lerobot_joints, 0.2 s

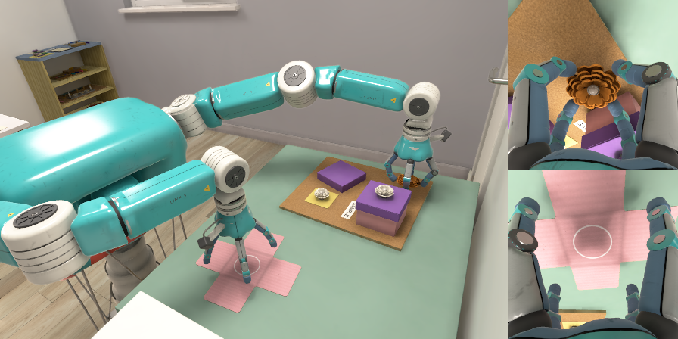R joints 108 9 -74 70 99 -88 -64, 423 115 58, -2 4 -100, -84 54 4, 126, tips 0 -73 123, 73 0 124, 0 73 123, -72 0 123. L joints 104 64 -121 37 -49 82 2, 581 560 66, 0 1 -100, 96 29 0, 55, tips 0 35 123, 33 0 123, 0 -34 123, -34 0 123. Torso joints 271. Base. Camera 858 -199 589, -64 56 -53, 70 71 -10
{"right_j1.pos": 107.8, "right_j2.pos": 8.8, "right_j3.pos": -74.2, "right_j4.pos": 69.8, "right_j5.pos": 99.2, "right_j6.pos": -87.9, "right_j7.pos": -64.5, "right_grip.pos": 100, "right_thumb_x.pos": 0.0, "right_thumb_y.pos": -72.8, "right_thumb_z.pos": 123.1, "right_index_x.pos": 73.0, "right_index_y.pos": 0.0, "right_index_z.pos": 123.5, "right_middle_x.pos": 0.0, "right_middle_y.pos": 72.9, "right_middle_z.pos": 123.1, "right_ring_x.pos": -72.4, "right_ring_y.pos": 0.0, "right_ring_z.pos": 123.2, "left_j1.pos": 103.7, "left_j2.pos": 64.0, "left_j3.pos": -121.3, "left_j4.pos": 36.9, "left_j5.pos": -49.5, "left_j6.pos": 82.3, "left_j7.pos": 2.5, "left_grip.pos": 44, "left_thumb_x.pos": 0.0, "left_thumb_y.pos": 34.8, "left_thumb_z.pos": 122.9, "left_index_x.pos": 32.6, "left_index_y.pos": 0.0, "left_index_z.pos": 122.9, "left_middle_x.pos": 0.0, "left_middle_y.pos": -34.1, "left_middle_z.pos": 122.7, "left_ring_x.pos": -33.7, "left_ring_y.pos": 0.0, "left_ring_z.pos": 123.1, "t1.pos": 270.8, "forward.pos": 0.0, "left.pos": 0.0, "turn_left.pos": 0.0}

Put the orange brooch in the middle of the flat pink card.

{"right_j1.pos": 106.8, "right_j2.pos": 11.3, "right_j3.pos": -73.8, "right_j4.pos": 72.2, "right_j5.pos": 99.3, "right_j6.pos": -87.4, "right_j7.pos": -61.2, "right_grip.pos": 88, "right_thumb_x.pos": 0.0, "right_thumb_y.pos": -60.8, "right_thumb_z.pos": 123.1, "right_index_x.pos": 61.0, "right_index_y.pos": 0.0, "right_index_z.pos": 123.5, "right_middle_x.pos": 0.0, "right_middle_y.pos": 60.9, "right_middle_z.pos": 123.0, "right_ring_x.pos": -60.4, "right_ring_y.pos": 0.0, "right_ring_z.pos": 123.2, "left_j1.pos": 107.3, "left_j2.pos": 65.5, "left_j3.pos": -121.7, "left_j4.pos": 40.0, "left_j5.pos": -50.8, "left_j6.pos": 83.9, "left_j7.pos": 4.5, "left_grip.pos": 41, "left_thumb_x.pos": 0.0, "left_thumb_y.pos": 33.3, "left_thumb_z.pos": 122.6, "left_index_x.pos": 31.1, "left_index_y.pos": 0.0, "left_index_z.pos": 122.7, "left_middle_x.pos": 0.0, "left_middle_y.pos": -31.8, "left_middle_z.pos": 122.3, "left_ring_x.pos": -31.2, "left_ring_y.pos": 0.0, "left_ring_z.pos": 122.7, "t1.pos": 270.9, "forward.pos": -0.2, "left.pos": 0.0, "turn_left.pos": 0.0}
